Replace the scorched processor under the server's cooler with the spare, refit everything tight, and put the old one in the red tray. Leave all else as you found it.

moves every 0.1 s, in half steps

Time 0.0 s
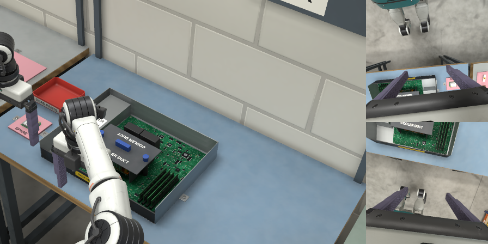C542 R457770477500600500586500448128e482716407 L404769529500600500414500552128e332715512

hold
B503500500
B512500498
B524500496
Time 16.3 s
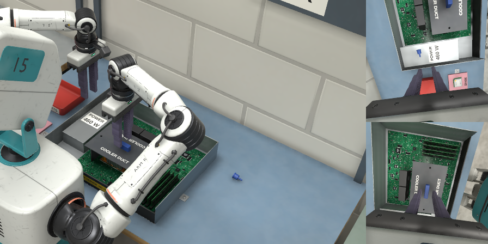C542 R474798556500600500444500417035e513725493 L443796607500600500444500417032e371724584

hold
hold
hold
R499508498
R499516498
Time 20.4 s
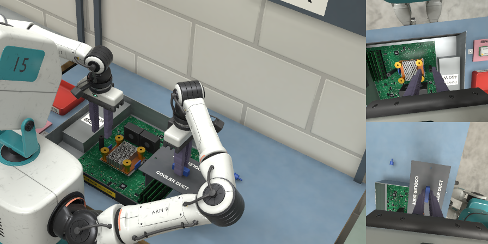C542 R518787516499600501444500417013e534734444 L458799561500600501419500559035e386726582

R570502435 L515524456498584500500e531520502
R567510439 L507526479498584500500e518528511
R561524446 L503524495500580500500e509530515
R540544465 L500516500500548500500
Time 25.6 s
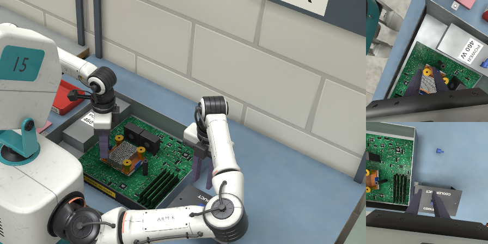C542 R532797518500600500583500444034e538744444 L460810555500600500495500600035e391736586

hold
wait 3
L500500500500500500465
hold
hold
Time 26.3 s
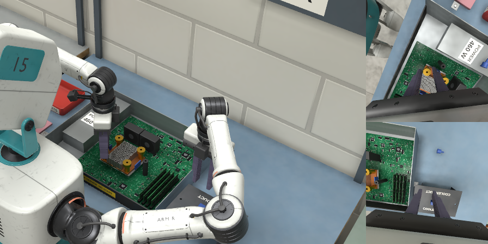C542 R532797518500600500583501445034e538744444 L460810555500600500495500600027e391736586

hold
hold
hold
L500500500500476500500
L500498500500434500500e499478489
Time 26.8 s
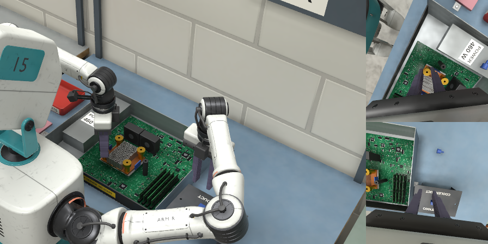C542 R532797518500600500583501445034e538744444 L460810555500600500488500599024e391736586

L500498500500404500500
L500496500500396500500
L500496500500396500500e500470484
L500496500500396500500
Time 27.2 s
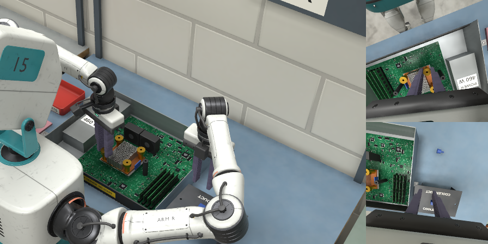C542 R532797518500600500583501445034e538744444 L460810555500600500423500564024e391730583

L500496500500396500500e499470481
L500496500500396500500
L500496500500394500500e500468477
L500496500500394500500
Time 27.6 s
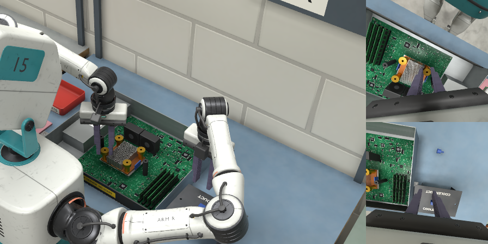C542 R532797518500600500583501445034e538744444 L460810555500600500401500488024e391723578

L500496500500396500500
L500496500500396500500e501466471
L500496500500396500500
L500496500500396500500
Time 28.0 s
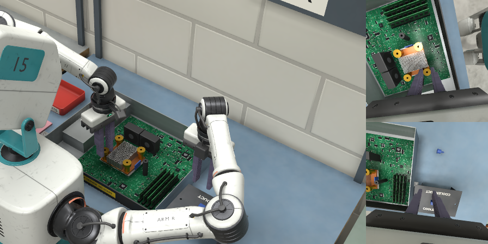C542 R532797518500600500583501445034e538744444 L460810555500600500440500420024e392717573

L500496500500396500500e504466462
L500496500500396500500
L500496500500396500500
L500496500500396500500
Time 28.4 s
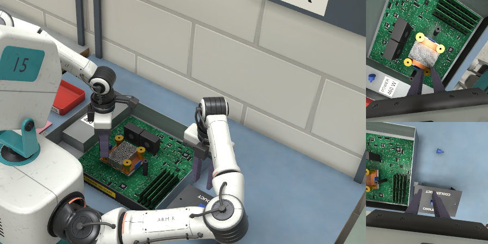C542 R532798518500600500583501445034e538744444 L460809555500600500516500401024e393710565

L500496500500396500500
L500496498500396500500e507484473
L500496498500396500500e503494488
L500496498500396500500e500500498
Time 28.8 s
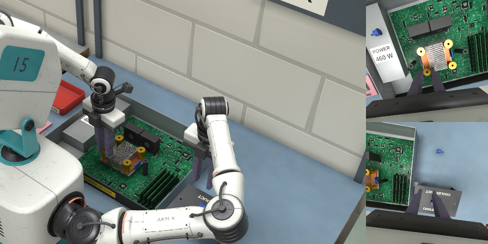C542 R532797518500600500583501445034e538744444 L460809555500600500582500443024e394706559

L500496498500396502500e500500502
L500496498500394500500e500500500
L500496498500394500500e500500502
L500496498500396500500e499502504
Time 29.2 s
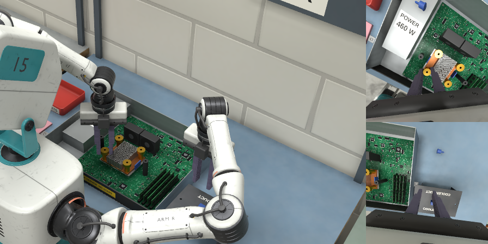C542 R532797518500600500583501445034e538744444 L460809555500600500598500520024e394706559

L500496498500420500500
L500496498500462500500
Le497502505
hold
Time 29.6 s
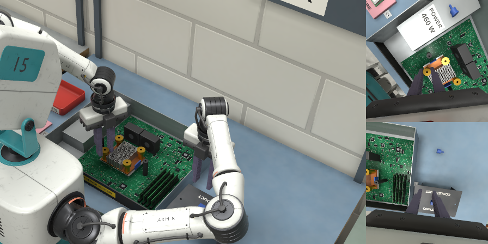C542 R532798518500600500583501445034e538744444 L460809555500600500584500554024e394706559

hold
hold
L500498498498502500510
L500500498498508500500
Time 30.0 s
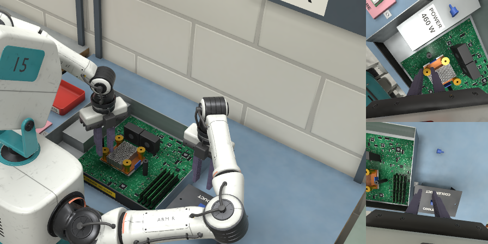C542 R532797518500600500583501445034e538744444 L460809555500600500584500554024e394707559

L500500498500544500500
L500500498500584500500
L500500498498602500500
L498502501500604500500
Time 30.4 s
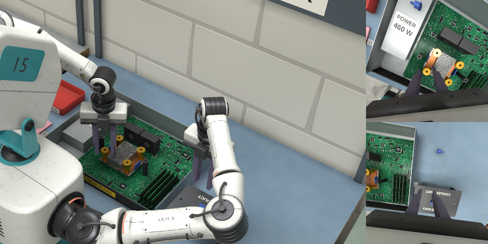C542 R532797518500600500583501445034e538744444 L460809555500600500600500494034e392711566

L500502502500604500500
L500500500500602500500e496528530
L500500500500602500500
L499500498500602500500
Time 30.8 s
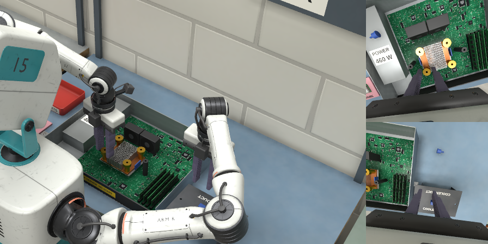C542 R532798518500600500583501445034e538744444 L460809555500600500566500425034e391718573

L500500500500602500500
L500500500500602500500
L500500500500602500500e501526521
L500500500500604500500
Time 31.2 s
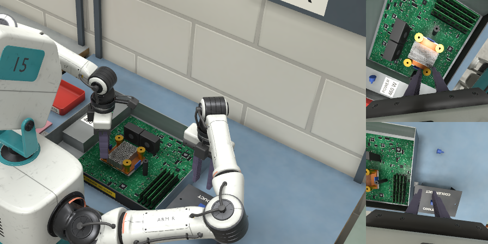C542 R532797518500600500583501445034e538744444 L460809555500600500493500400034e391724579

L500500500500604500500
L500502500500602500500e500526515
L500500500500602500500
L500500500500602500500
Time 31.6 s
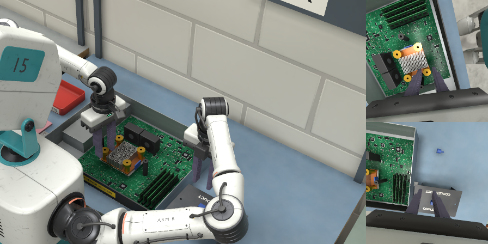C542 R532798518500600500583501444034e538744444 L460809555500600500424500435034e391730583

L500500500500602500500
L500500500500602500500e504520509
L500500500500602500500
L500500500502602500500
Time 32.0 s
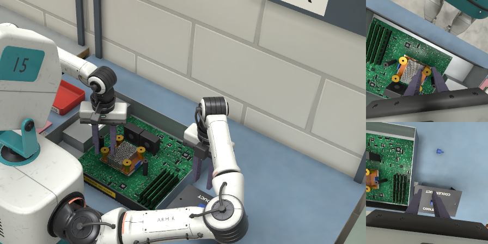C542 R532797518500600500583501445034e538744444 L460809555500600500400500508034e391736586

L500502500502604500500
L500500500500604502500e504520507
L500500500500602502500
L500500500500602500500
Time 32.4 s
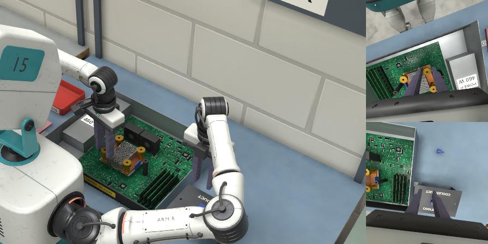C542 R532797518500600500583501445034e538744444 L460809555500600500436500577034e392741588

L500500500500602500500
L500500500500596500500e501514504
L500500500500560500500
hold
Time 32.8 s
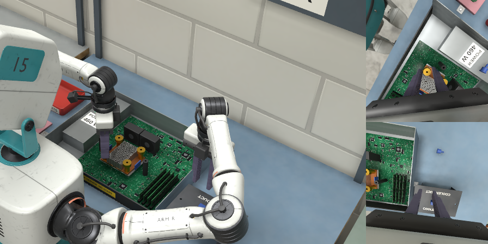C542 R532798518500600500583501445034e538744444 L460809555500600500487500599034e393745589

L500500500
hold
L500500500500500500466
hold
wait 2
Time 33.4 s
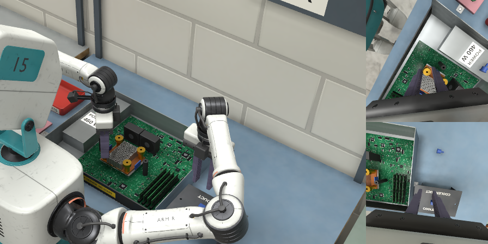C542 R532797518500600500583501445034e538744444 L460809555500600500487500599024e393745589

hold
hold
L500500500500492500500
L500500500500454500500
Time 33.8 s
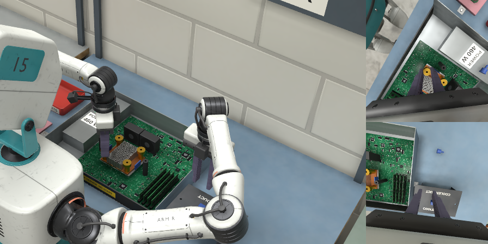C542 R532797518500600500583501445034e538744444 L460809555500600500479500598023e393745589

L500498500500416500500
L500498500500400500500e498478493
L500496500500396500500
L500496500500396500500
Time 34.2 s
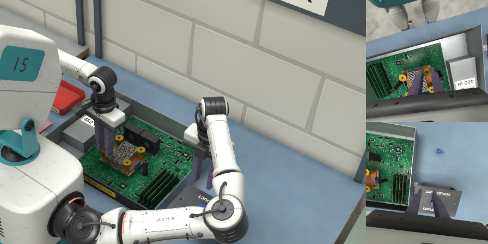C542 R532797518500600500583501445034e538744444 L460809555500600500417500556023e392741588

L500496498500396500500e497472489
L500496498500394500500
L500496498500394500500
L500496498500396500500
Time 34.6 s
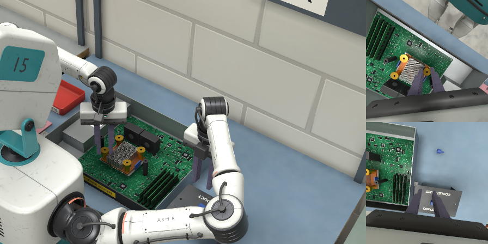C542 R532797518500600500583501445034e538744444 L460809555500600500402500479023e391735586

L500496498500396500500e497470487
L500496498500396500500
L500496498500396500500
L500496498500396500500e498470483
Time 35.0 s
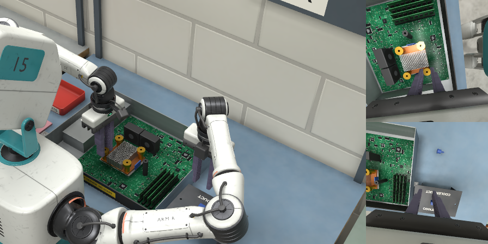C542 R532797518500600500583501445034e538744444 L460809555500600500447500415023e391730583

L500496498500394500500
L500496498500394500500
L500496498500396500500e500470477
L500496498500396500500
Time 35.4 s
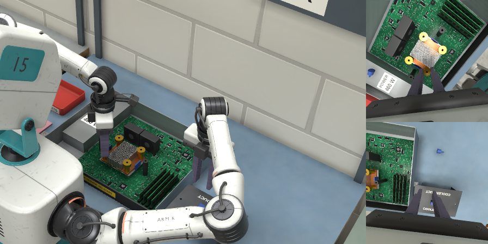C542 R532798518500600500583501444034e538744444 L460809555500600500525500403023e391723578

L500496498500396500500
L500496500500396500500e501466471
L500496500500396500500
L500496500500396500500
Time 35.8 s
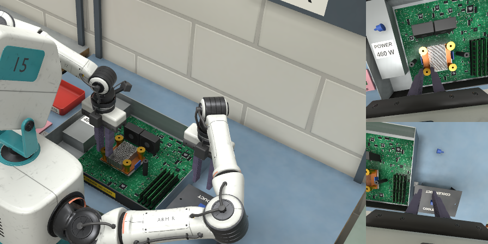C542 R532797518500600500583501445034e538744444 L460809555500600500587500450023e391716572

L500496500500396500500
L500496500500396500500
L500496500500394500500e507466456
L500496500500394500500
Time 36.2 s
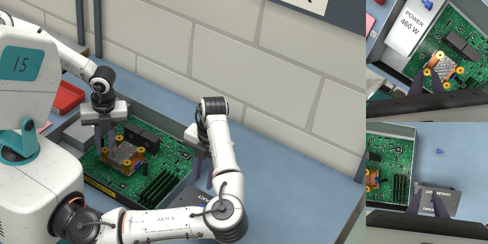C542 R532797518500600500583501445034e538744444 L460809555500600499596500529023e393710564

L500496500502404500500
L500496500502442500500
L500496500500480500500
hold
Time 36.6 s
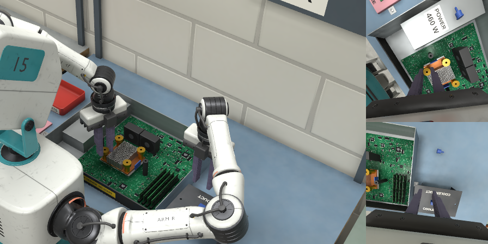C542 R532798518500600500583501445034e538744444 L460809555500600500579500561023e394706559

hold
L500498500500500500511
L500500500500508500500
L500500500500546500500
L500500500500584500500
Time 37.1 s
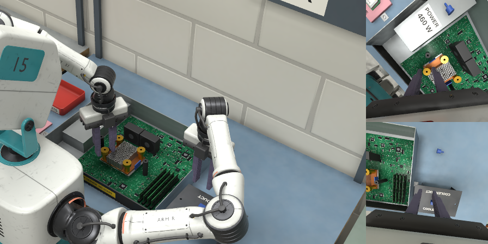C542 R532797518500600500583501444034e538744444 L460809555500600500591500541034e393707561

L498502500500600500500
L498502500500604500500
L500502500500604500500
L500500500500604500500
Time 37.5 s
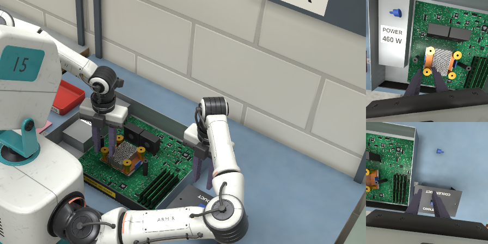C542 R532797518500600500583501445034e538744444 L460809555500600500593500463034e392714570

L500500500500604500500e497526528
L500500500500604500500
L500500500500604500500
L500500500500604500500
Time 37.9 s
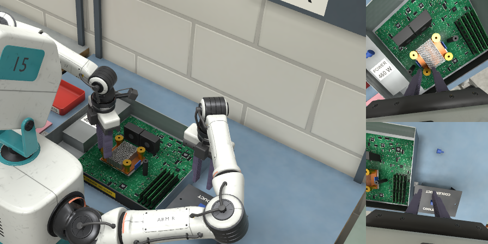C542 R532797518500600500583501445034e538744444 L460809555500600500538500407034e391721577

L500500500500604500500
L500500498500604500500e499526518
L500500498500604500500
L500500500500604500500
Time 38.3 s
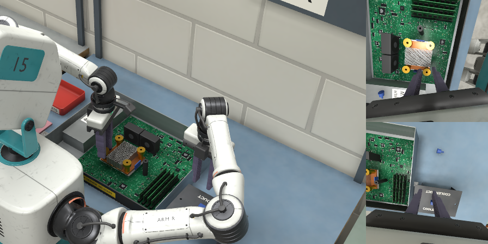C542 R532798518500600500583501445034e538744444 L460809555500600500459500409034e391727581

L500502500500604500500
L500500500500604500500e501522513
L500500500500602500500
L500500500500602500500
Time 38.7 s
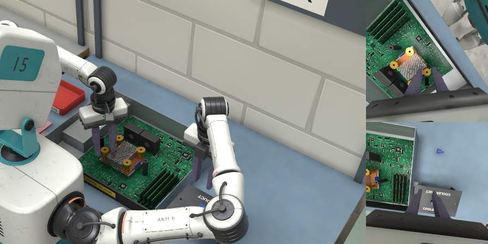C542 R532797518500600500583501445034e538744444 L460809555500600500406500465034e391733585

L500500500500604500500
L500500500500604500500e502520507
L500500500500604500500
L500500500500604502500
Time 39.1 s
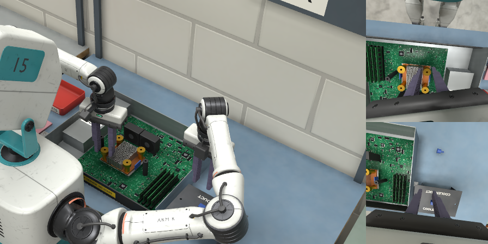C542 R532798518500600500583501445034e538744444 L460809555500600500410501543034e392739587

L500500500500604500500
L500502500500604500500e505516505
L500500500502604500500
L502498500502598500500
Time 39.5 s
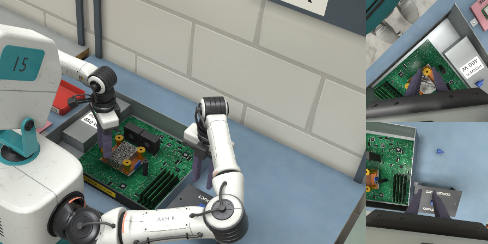C542 R532797518500600500583501445034e538744444 L460809555500600500468500595034e393743588

L500502500500560500500
L500500500500520500500
hold
hold
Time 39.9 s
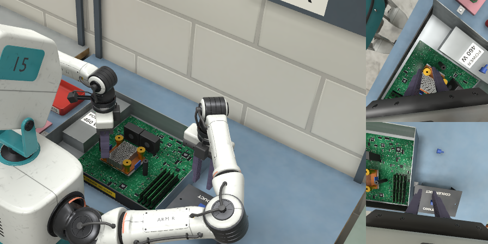C542 R532797518500600500583501445034e538744444 L460809555500600500485500599034e393745589

L500502500500498500466
hold
L500500500
hold
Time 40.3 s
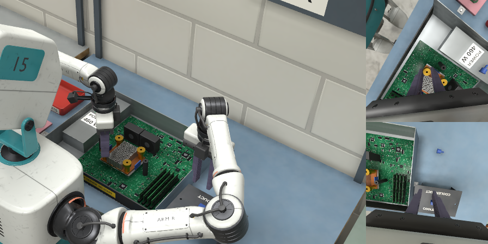C542 R532797518500600500583501445034e538744444 L460809555500600500484500599025e393745589

L500500500500494500500
L500498500500456500500
L500498500500416500500e495480495
L500496500500398500500
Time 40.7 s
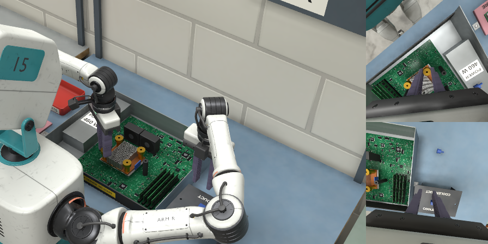C542 R532798518500600500583501445034e538744444 L460809555500600500444500583025e393743588

L500496498500396500500
L500494498500396500500
L500494498500396500500e494472490
L500494498500396498500
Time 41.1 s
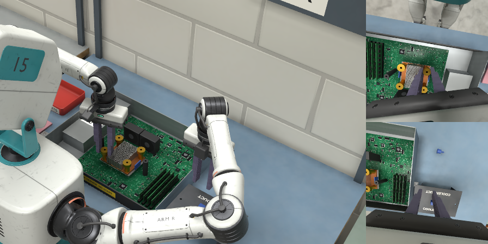C542 R532798518500600500583501445034e538744444 L460809555500600500402500518025e392738587

L500494498500394498500
L500494498500394500500e497472489
L500494498500396500500
L500494498500396498500
